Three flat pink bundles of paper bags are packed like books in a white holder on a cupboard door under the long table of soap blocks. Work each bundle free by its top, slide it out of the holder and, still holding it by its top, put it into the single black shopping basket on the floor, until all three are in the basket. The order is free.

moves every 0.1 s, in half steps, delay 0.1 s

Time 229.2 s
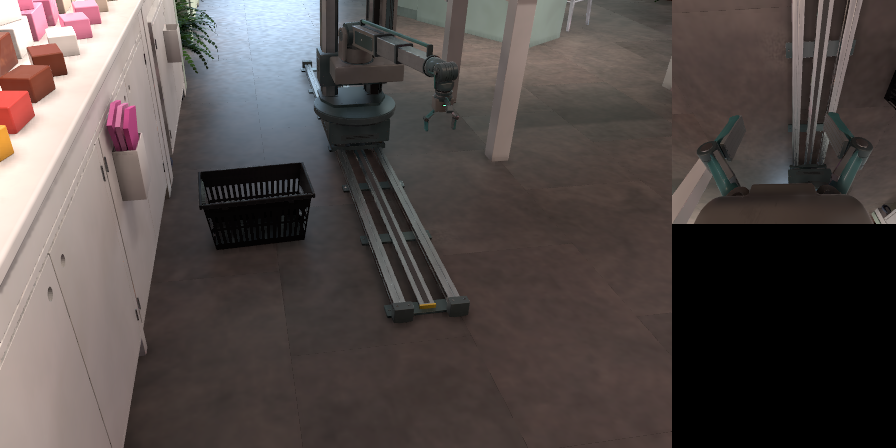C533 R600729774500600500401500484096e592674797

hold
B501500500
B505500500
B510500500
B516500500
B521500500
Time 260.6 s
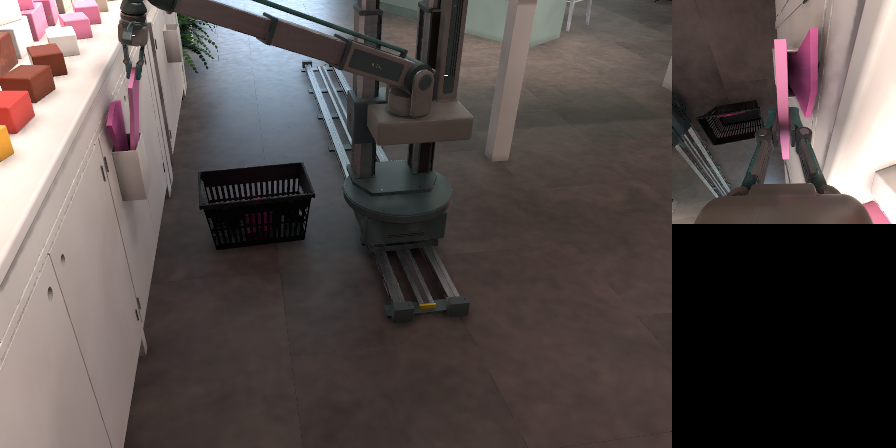C533 R363623639484599498403484484011e392577651

R513418502
R509448502
hold
hold
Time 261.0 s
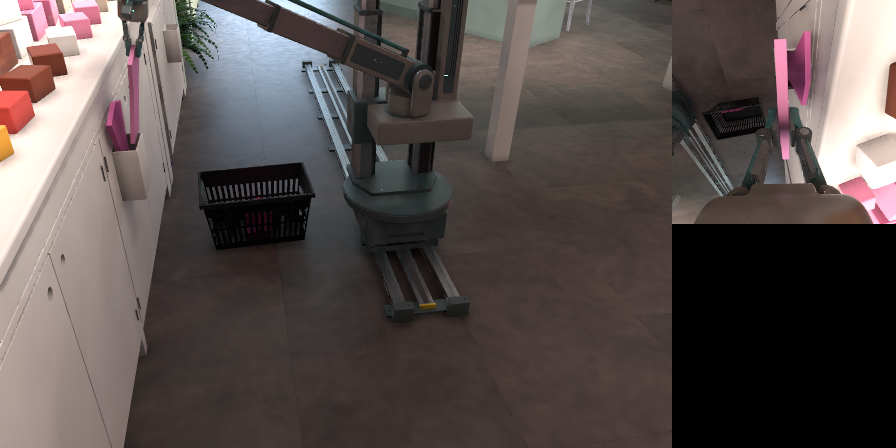C533 R365613639484599498403484484011e393568651

hold
hold
R520502505
R541506513500502500500
R567518530501508502500
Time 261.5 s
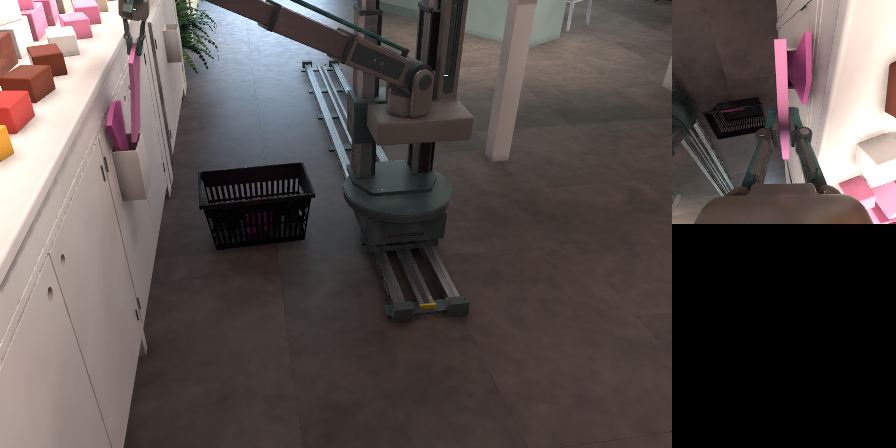C533 R367613639484599498403484484011e396568652

R579534548501514504500
R577558569501524504500
R563578586504532505500
R549592596504536505500
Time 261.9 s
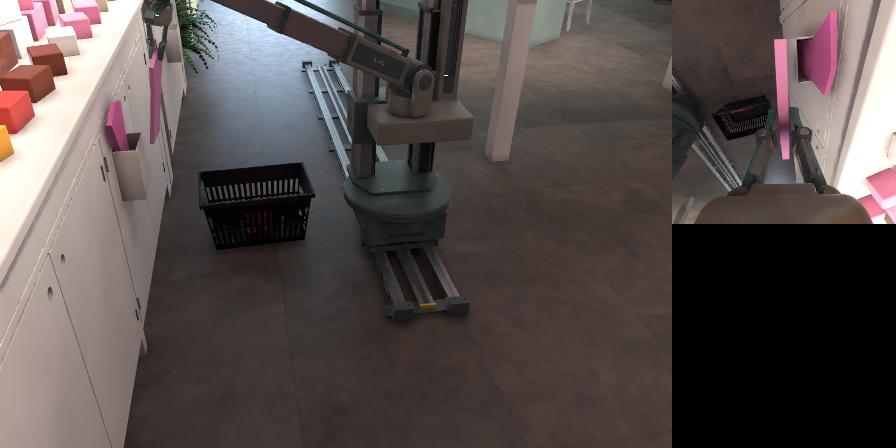C533 R380621650481598501402481496011e410576660

R544596600506538505500
R542596600504540507500
R540596601504540507500
R540598601504540507500
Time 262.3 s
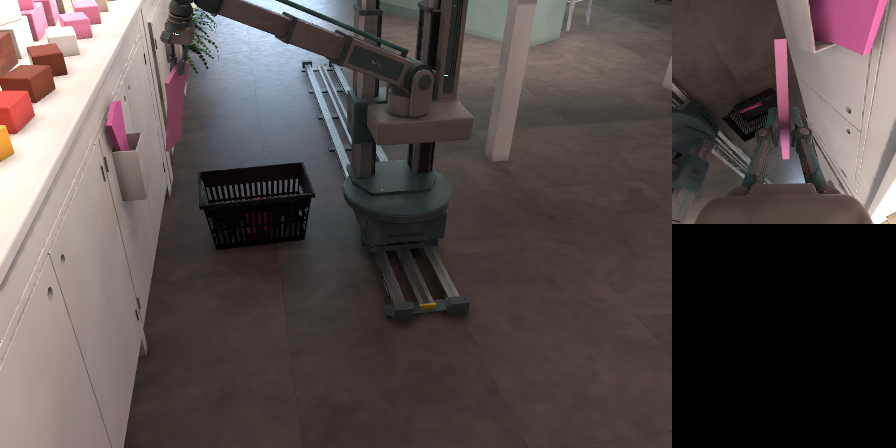C533 R387638666479597507404478518011e419592673

R540596601506540507500
R540596601506540507500
R541598603506540505500
R540596601504540505500
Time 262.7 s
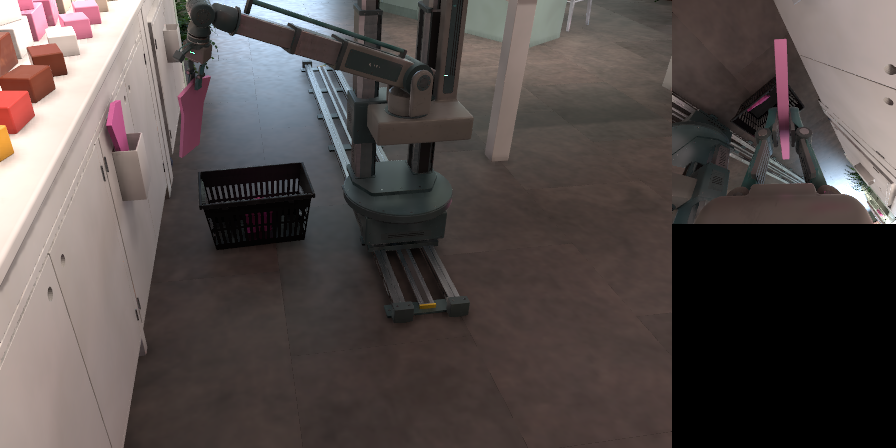C533 R394654684478596516412474539011e428608685

R540598601504540507500
R540596601504540507500
R540596601506540507500
R540596601506540507500
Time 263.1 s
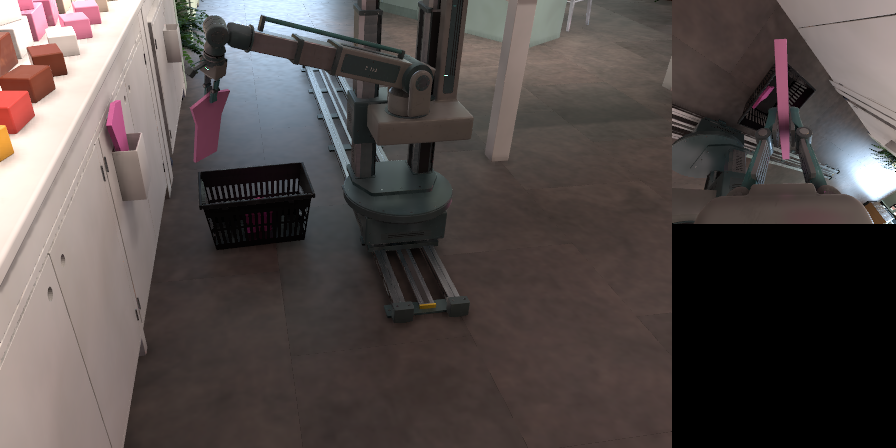C533 R401671701479595523424469558011e435624697

R542596600506540507500
R542598600504540507500
R542598600504540505500
R539598599504540505500
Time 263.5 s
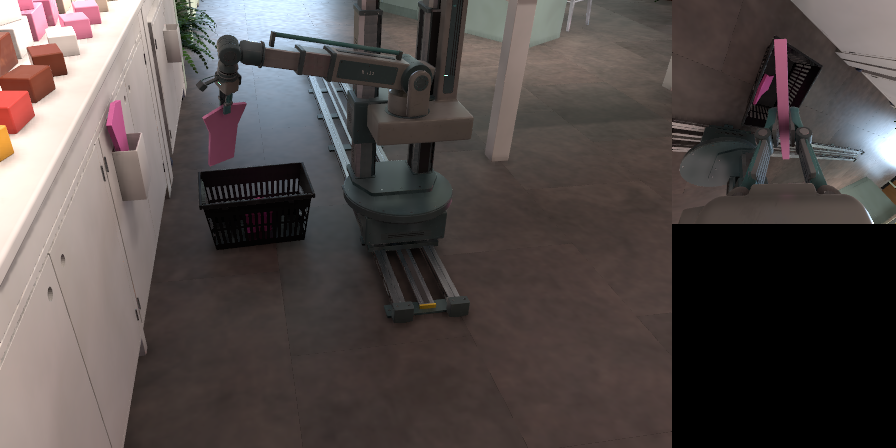C533 R408688718481594530441465573011e442639708

R539598597504538505500
R538602593506536507500
R537608589506534507500
R534614580504532505500
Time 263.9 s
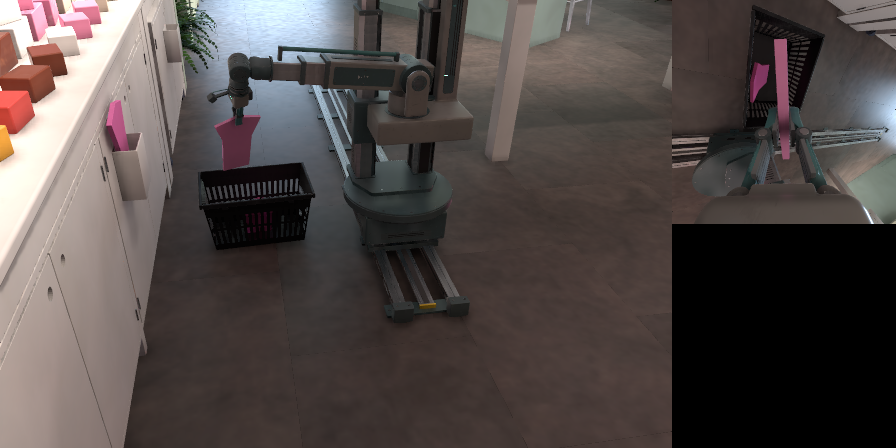C533 R415705734486592536459461583011e447655719

R530620573504530505500
R526626561503526503500
R524632553503522503500
R519634544501518504500
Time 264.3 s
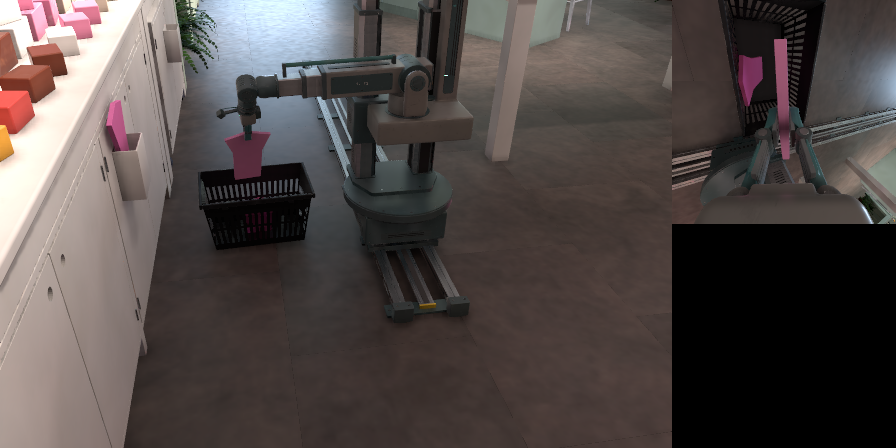C533 R419727745489591540474459587011e450673727

R515638535501514502500
R511640524501510502500
R506642515
R504638507
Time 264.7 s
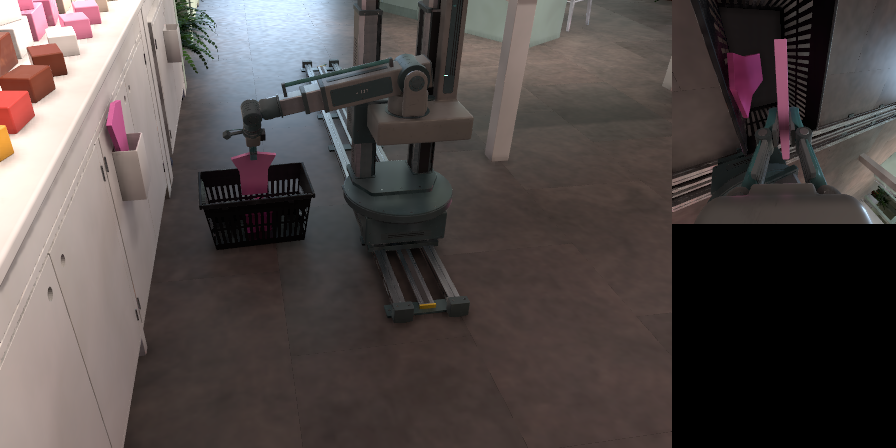C533 R421750750491591541481458589011e451693730

R503630503
R502610499
R500586500
R500552500
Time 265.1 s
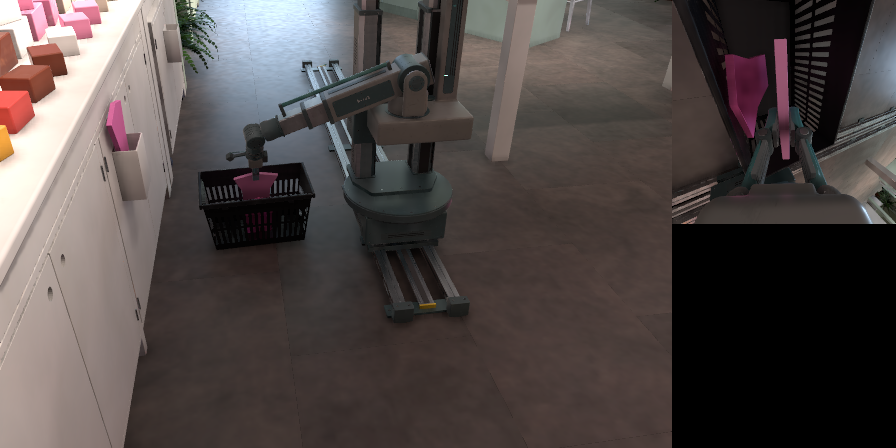C533 R422770750491591541481458589011e450710730

hold
hold
hold
hold
R500520500
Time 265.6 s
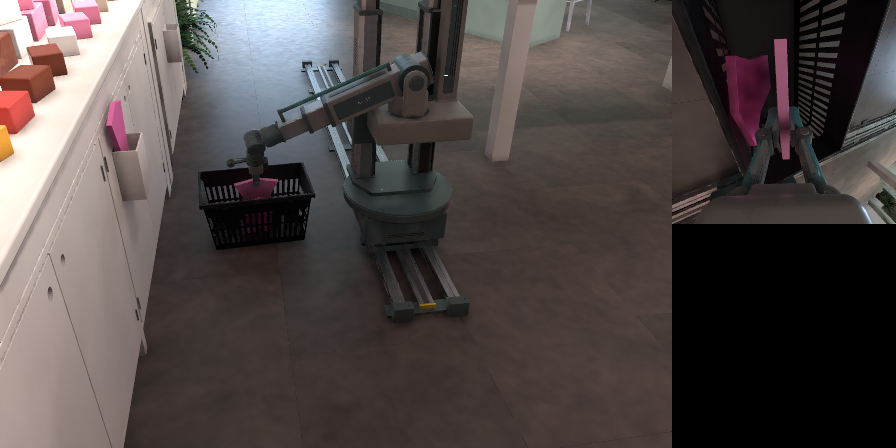C533 R422773750491591541481458589011e450712731

R500538500
R499554498
R499556498
R500550500
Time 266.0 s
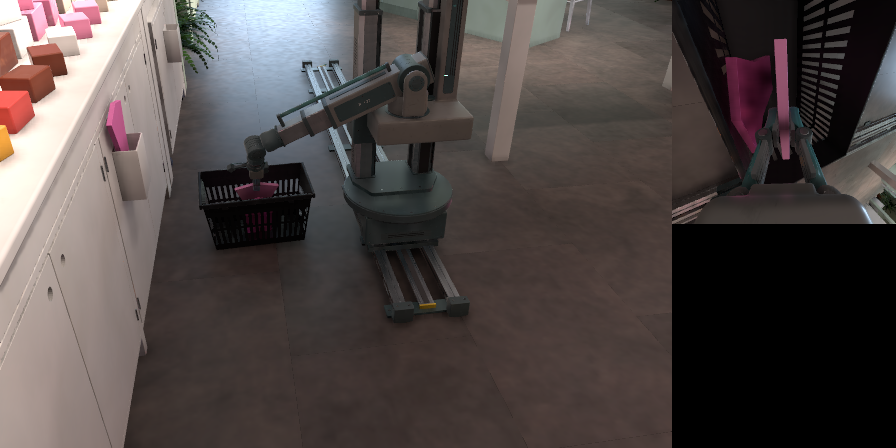C533 R422781750491591541481458589011e449719730

R500536500500500500515
R500522500
hold
hold
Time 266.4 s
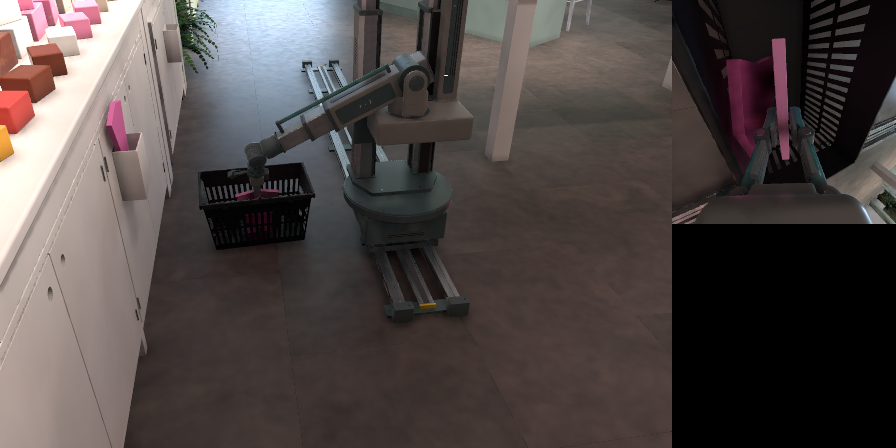C533 R422786750491591541481458589025e449723730

hold
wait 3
R502482493
R504464484
R506442477
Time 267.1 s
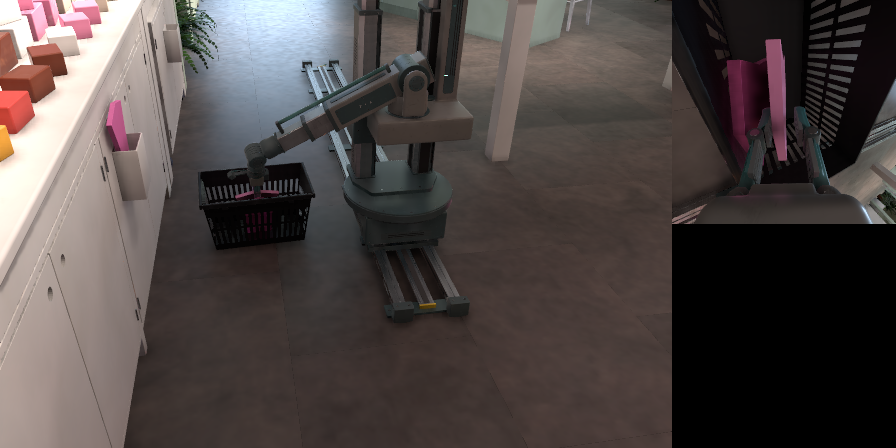C533 R422785750491591541481458589026e449721730

R507428473
R500410473500496500500
R492396471499492498500
R479388458499486498500
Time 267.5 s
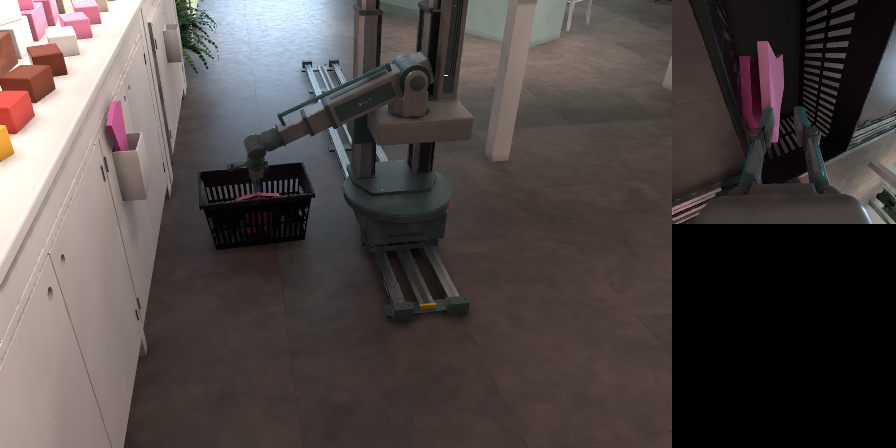C533 R422774746491591541480458589026e450713727

R469386443499478498500
R461390430499472496500
R457394423497468497514
R452398416497466497500
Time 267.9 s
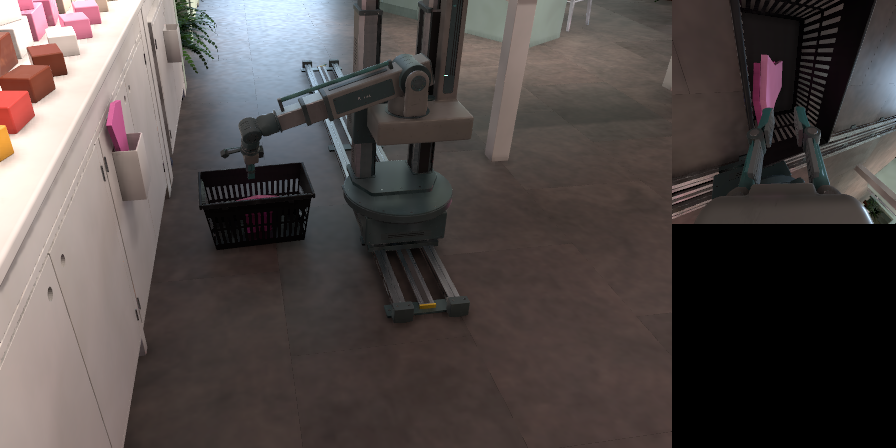C533 R417753736487591539468459585026e447693718

R450400415497464497500
R449400413499464496500
R449402413499464496500
R449402411497464497500
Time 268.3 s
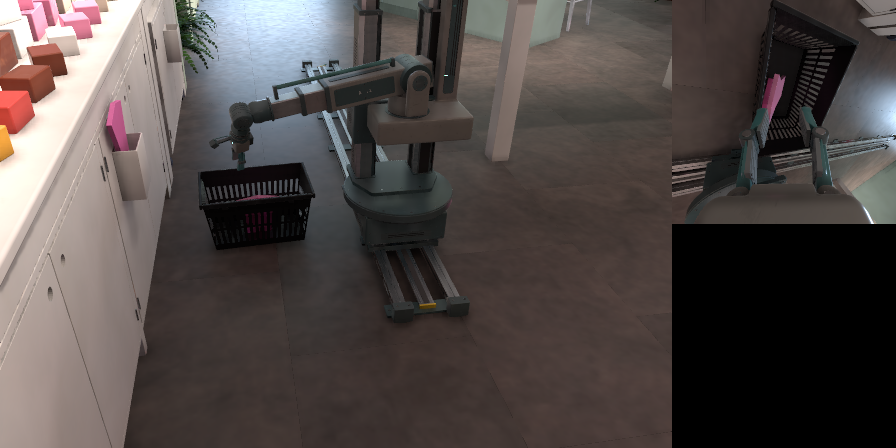C533 R409735722482592534451461578040e442678708

R449402413497464497500
R451402410497464497500
R451402412497464497500
R451402412497464497500
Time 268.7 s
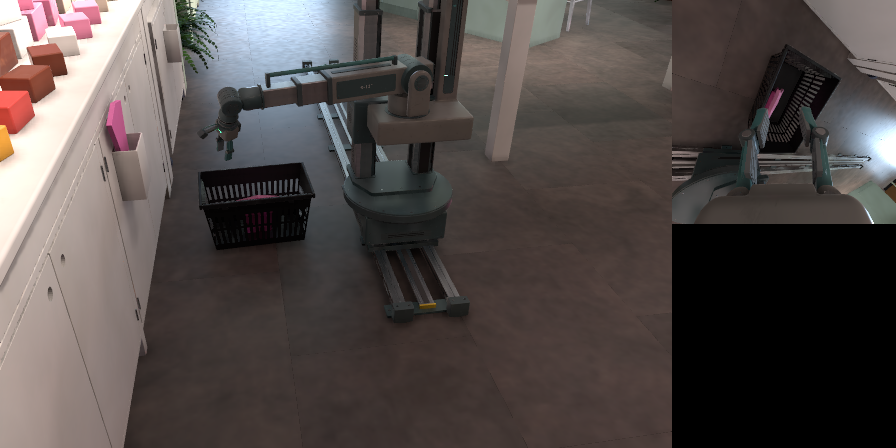C533 R400719707477593529435463566040e436664698

R449402413497464497500
R451402412497464497500
R451402412497464497500
R452402414497464497500
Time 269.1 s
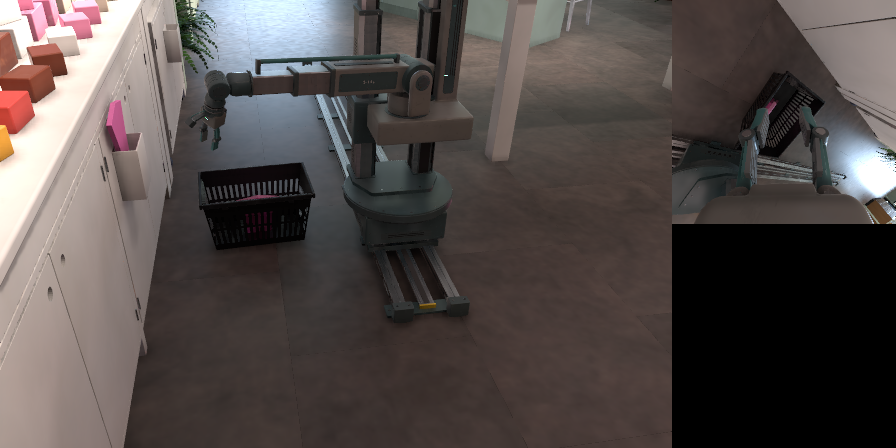C533 R392702692474594522421466551040e429649688

R451402412497464497500
R451402412499466496500
R451402412497466497500
R451402412497466497500
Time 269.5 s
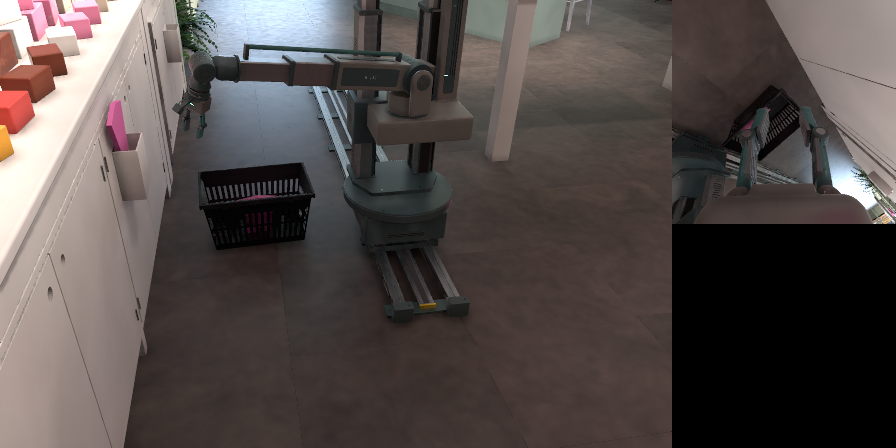C533 R383685677472595515412468535040e420634678

R451402412497464497500
R451402412497464497500
R452402414497464497500
R454402413497464497500
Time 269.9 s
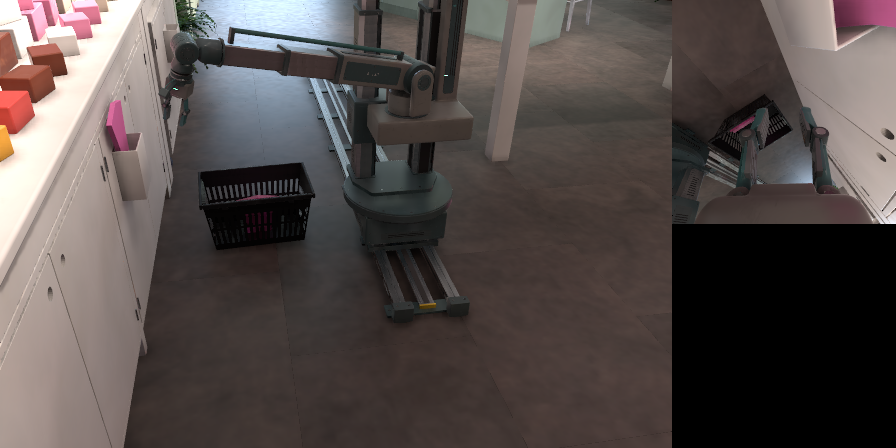C533 R375668662472596507406471516040e411619668

R451402412497464497500
R449404413497466497500
R444408414497466497500
R434428425497472497500
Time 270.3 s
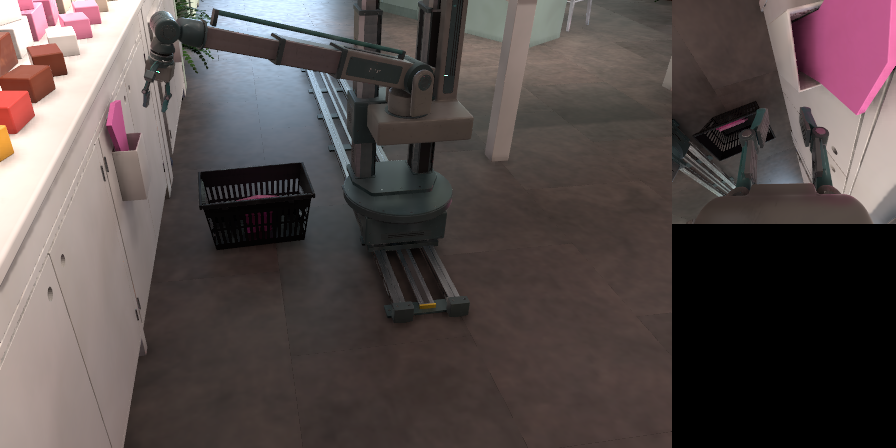C533 R366652648473596500404473496040e401603658

R427452436499478498500
R431478456499486498500
R444494473
R465502487
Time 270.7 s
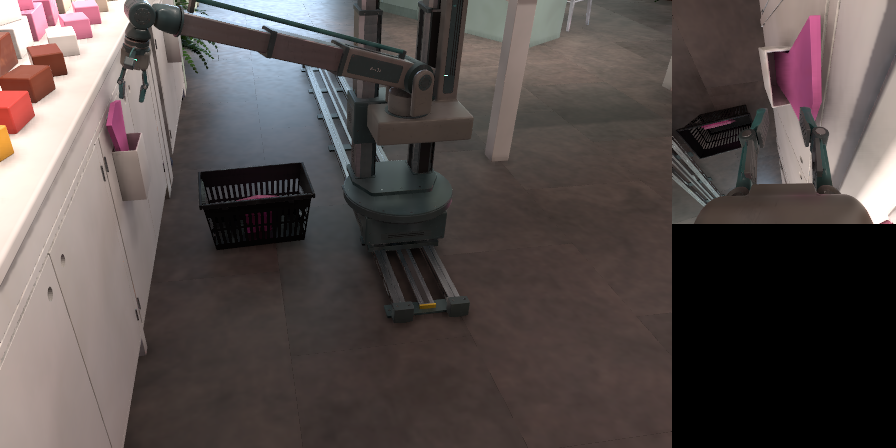C533 R355644638475597497405474485040e389597651

hold
hold
hold
hold
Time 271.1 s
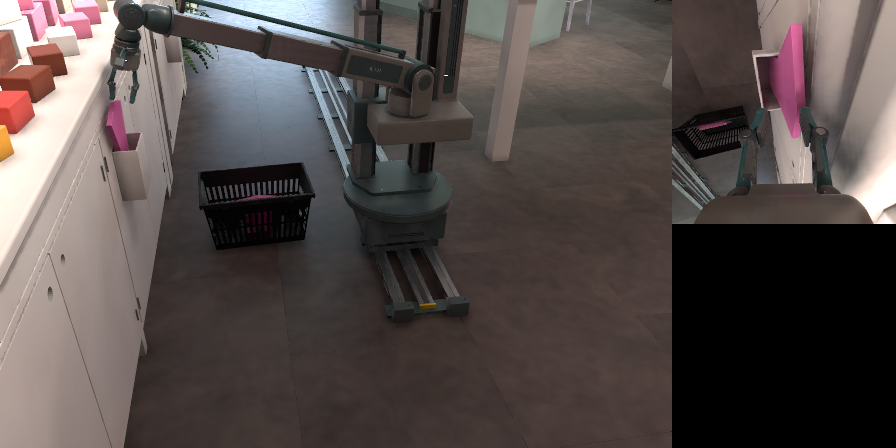C533 R352644637475597496405474484040e387597650

R501510502
R501518502
R501522502
R500520500
R504514501
